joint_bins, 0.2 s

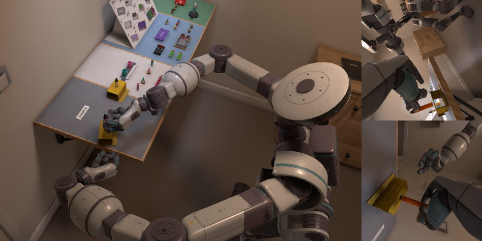R joints 110 33 -84 104 27 -29 -23, 859 107 127, 93 14 -33, -15 99 -1, 0, tips 24 43 133, 27 72 135, 9 55 79. L joints 130 51 -123 74 3 82 -11, 778 228 71, 36 -89 -29, 92 39 -3, 7, tips 21 -39 153, 24 -78 154, 9 -54 93. Torso joints 358. Base. Camera 402 851 1222, 11 -63 -77, -93 -34 15

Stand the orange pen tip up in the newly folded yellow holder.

127 128 128 128 127 128 128 0 128 128 128 128 128 128 128 128 128 128 128 128 128 128 128 128 16 128 128 128 128 128 128 128 128 128 128 128 128 128
